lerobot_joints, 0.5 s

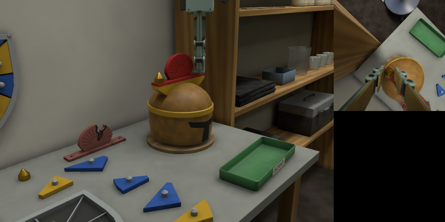R joints -34 43 99 0 37 -3, 699 444 236, 1 0 -100, -59 81 0, 33. Torso joints 212. Camera 49 1241 420, 68 -67 -32, -71 -71 -3
{"j1.pos": -33.6, "j2.pos": 43.5, "j3.pos": 99.2, "j4.pos": -0.1, "j5.pos": 37.0, "j6.pos": -2.6, "grip.pos": 19, "t1.pos": 212.2}

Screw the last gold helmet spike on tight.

{"j1.pos": -33.3, "j2.pos": 43.6, "j3.pos": 98.7, "j4.pos": -0.1, "j5.pos": 37.6, "j6.pos": -45.8, "grip.pos": 19, "t1.pos": 212.2}
